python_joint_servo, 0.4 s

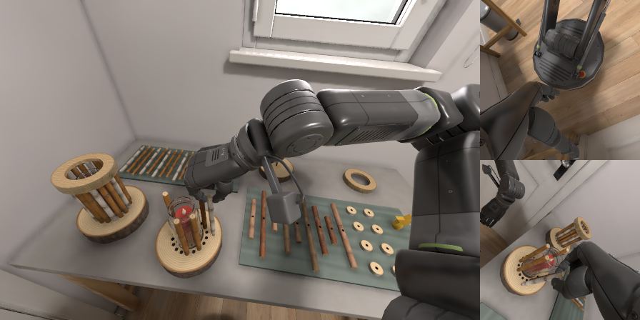R joints 130 54 -93 136 96 -57 18, 365 -83 989, 19 -4 -98, 40 92 4, 0, tips 16 36 124, 16 58 125, 7 45 63, -10 42 56, -22 42 51. L joints 12 62 -43 137 51 -85 -54, 220 262 639, 16 45 -88, 38 79 48, 96, tips 15 12 123, 21 -106 124, 4 -106 125, -13 -107 122, -28 -104 102. Torso joints 181. Base. Head -24 32. Camera 157 -37 1271, 68 -35 -65, -40 -91 7
right.servo_j([2.269, 0.934, -1.625, 2.365, 1.671, -0.997, 0.319])
right.gripper.move(0.000)
right.move_thumb(0.016, 0.036, 0.124)
right.move_index(0.016, 0.058, 0.125)
right.move_middle(0.007, 0.045, 0.063)
right.move_ring(-0.010, 0.042, 0.056)
right.move_little(-0.022, 0.042, 0.051)
left.servo_j([0.210, 1.078, -0.749, 2.400, 0.883, -1.485, -0.946])
left.gripper.move(0.096)
left.move_thumb(0.015, 0.012, 0.123)
left.move_index(0.021, -0.106, 0.124)
left.move_middle(0.004, -0.106, 0.125)
left.move_ring(-0.013, -0.107, 0.122)
left.move_little(-0.028, -0.104, 0.102)
torso.move(0.181)
base.move(0.000, 0.000, 0.000)
head.move(-0.423, 0.558)

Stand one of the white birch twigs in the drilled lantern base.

right.servo_j([2.254, 0.875, -1.627, 2.358, 1.618, -0.978, 0.384])
right.move_thumb(0.017, 0.046, 0.121)
right.move_index(0.018, 0.048, 0.122)
right.move_ring(-0.011, 0.042, 0.056)
right.move_little(-0.021, 0.042, 0.051)
